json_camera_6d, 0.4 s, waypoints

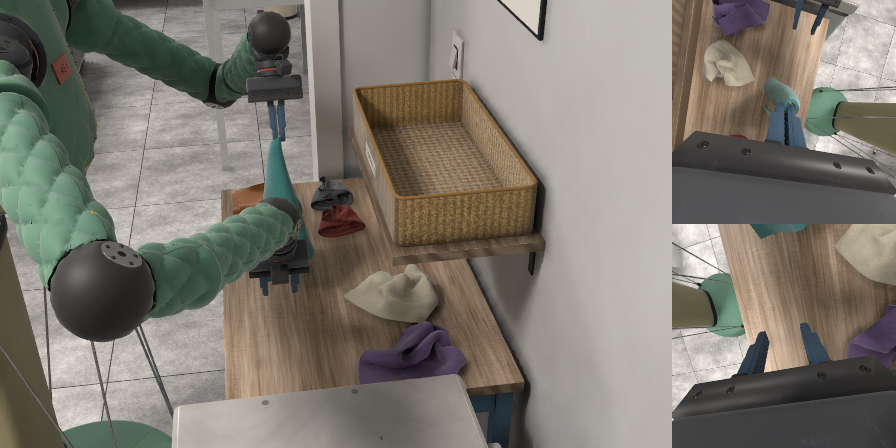R -108 121 1602, -2 60 80, 99 -9 10, 45. L -117 -181 1706, 9 99 11, -99 10 -10, 3. Base. Camera 1871, -3 -85 -52
{"right": {"position": [-0.108, 0.121, 1.602], "rotation": [-0.132, -0.795, 0.592, 0.991, -0.094, 0.095], "gripper": 0.045}, "left": {"position": [-0.117, -0.181, 1.706], "rotation": [0.110, 0.101, -0.989, -0.990, 0.097, -0.100], "gripper": 0.003}, "base": [0.000, 0.000, 0.000]}

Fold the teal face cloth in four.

{"right": {"position": [-0.109, 0.121, 1.602], "rotation": [-0.132, -0.795, 0.592, 0.991, -0.094, 0.096], "gripper": 0.045}, "left": {"position": [-0.117, -0.181, 1.706], "rotation": [0.112, 0.101, -0.989, -0.990, 0.096, -0.102], "gripper": 0.000}, "base": [0.000, 0.000, 0.000]}
